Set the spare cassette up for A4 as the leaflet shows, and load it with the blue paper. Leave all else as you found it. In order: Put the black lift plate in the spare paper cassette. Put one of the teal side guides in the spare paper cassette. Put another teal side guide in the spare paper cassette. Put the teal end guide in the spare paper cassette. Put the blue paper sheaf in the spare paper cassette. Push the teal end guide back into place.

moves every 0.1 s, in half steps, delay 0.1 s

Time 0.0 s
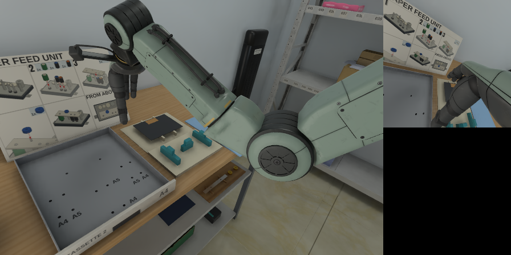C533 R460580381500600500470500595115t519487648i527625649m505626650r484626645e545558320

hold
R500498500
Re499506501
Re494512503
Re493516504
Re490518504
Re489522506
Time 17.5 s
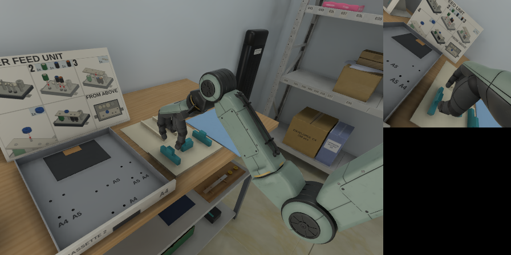C533 R496611386500600500428500570025t519526649i520587650m508553590r487548580e576597317

R501532499499500499500t500504500i500495500
R500526500t500504500i500495500
R500514500t500504500i500495500
Rt500504500i501495500
Rt500504500i501495500
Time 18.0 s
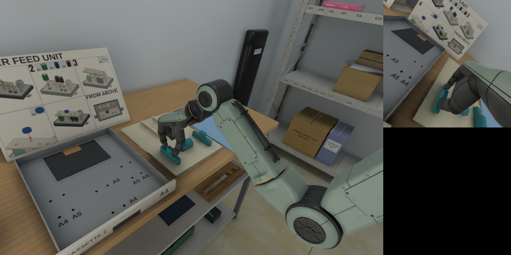C533 R496617386501600500428501570016t520532649i520580650m508553590r487548580e577597316

Rt500504500i501495500
Rt500501499i500498499
Rt500505498i500495498m500500498r500500498
Rt501509498i501491498m500499496r500500496
Rt501510498i501491498
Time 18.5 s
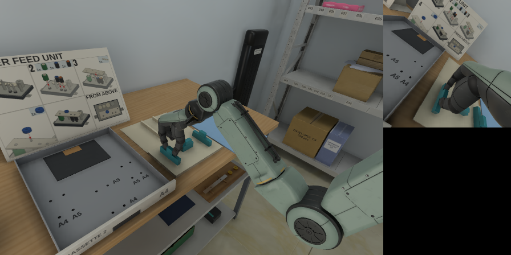C533 R496617386500600500429501570012t520533648i521577650m508553589r487548579e577597316

Rm500500496r500500496
R500492500t501510498i501490498m500500496r500500497
R500478500m500500496r500500497
R494456497m500500496r500500497
R484436487
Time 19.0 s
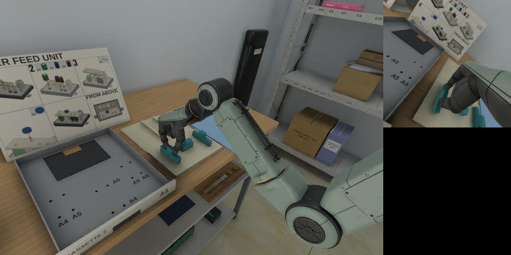C533 R496614386500600500429500570011t520534649i521576651m508552582r487548573e576597317

R463436469i502490497m500500496r500501497
R439452448
R423474435m500500497r500501497
R418490432500500500500i501491497m500501498r500501498
R416496431
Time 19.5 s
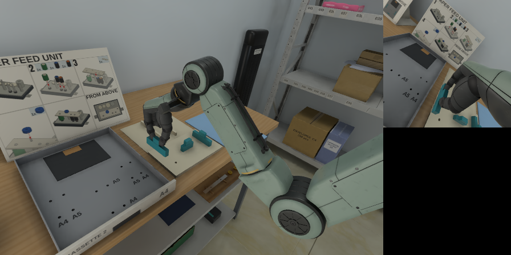C533 R482601373501600500429500570011t520534649i521576650m508552578r487550569e564593317

R418498430m500501498r499502499
R418500430
R418500430
R418500430
R418498430
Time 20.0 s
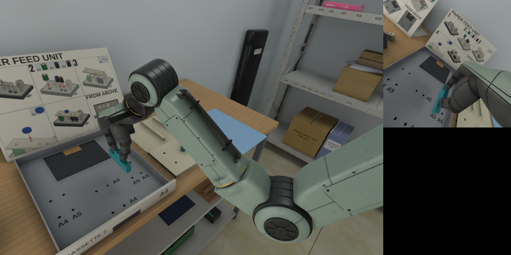C533 R461601356501600500429501570012t520534649i521576650m508554575r486552568e553589312

R416498431
R416500431
R422502434
R432504441
R450510456
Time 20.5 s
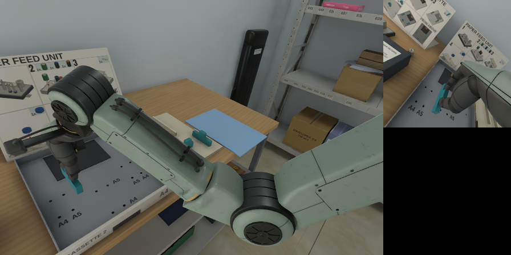C533 R436602335501600500429501570012t520534649i521576650m508554575r486552568e536579304

R474516477
R490524493
R497530500
R501526501
hold
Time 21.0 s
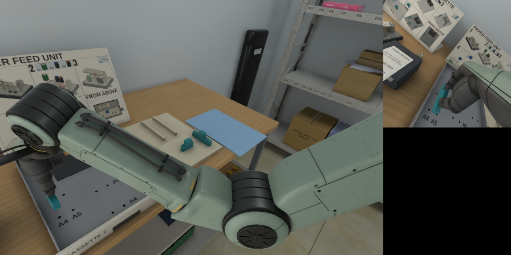C533 R430608330501600500429501570012t520534649i521576650m508554575r486552568e535579303

R500502500
R500498500501500501500
hold
hold
R500510500
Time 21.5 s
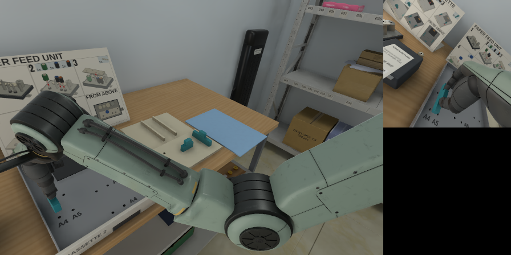C533 R430608330500600501429500570012t520534649i521576650m508554575r486552568e536579303

R500520500500502500500
R500528500
R500532500499502499500
R500526500
R500518500
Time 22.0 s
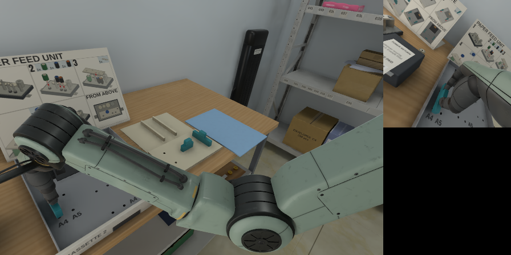C533 R430614330501600500430500571012t520534649i521576650m508554575r486552568e537580302

R501512499
R503510500
R500506500
hold
R500502500
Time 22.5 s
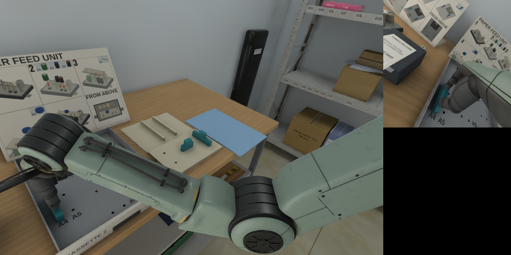C533 R430618330501600500430500571012t520534649i521576650m508554575r486552568e537581302

hold
Rt501508498i501493498
R500500500t500503499i500498499
Rt500499500i500501500
R500498500
Rt500499500
Rt500499500i500501500
R500498500t500497500i499503500
R500486500t500493500i499507500m500499504r500499503
R503470503t500491500i499510500m500499507r500499506
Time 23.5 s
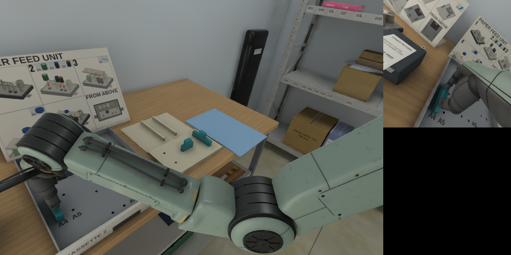C533 R430617330501600500430501571016t519532649i521579650m508554575r486552568e537581302

R511452511m500500507r500499506
R527444524i500505500m500500507r500499506
R551456545i500502500m500500507r501499505
R571474565m500500506r501498505
R580488573m500500503
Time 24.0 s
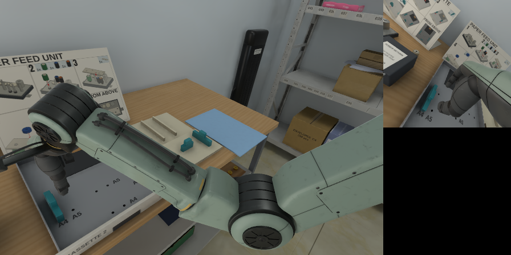C533 R438605337500600500430500571029t519523649i520590650m508552587r486550577e542583306

R582498573m500500502
R582502573
R582502573500500500500
R582502573
R582500573
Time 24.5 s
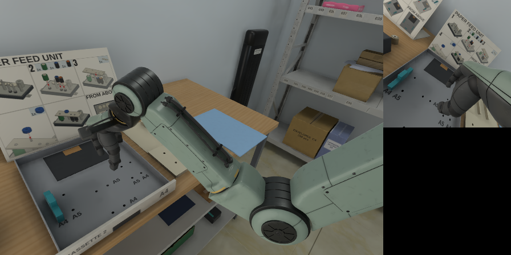C533 R461604358499600500429500571030t519522649i520590650m508552590r487548579e557591313

R582500573
R582500573
R581500572
R581500572
R582502573
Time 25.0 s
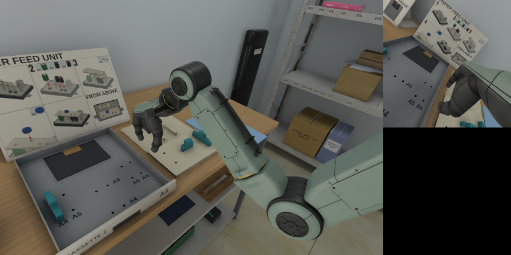C533 R482604376499600500429500571030t519522649i520590650m508552590r487548579e566594318

R581500575
R581500572501498499500
R581500572
R581502572
R581504572
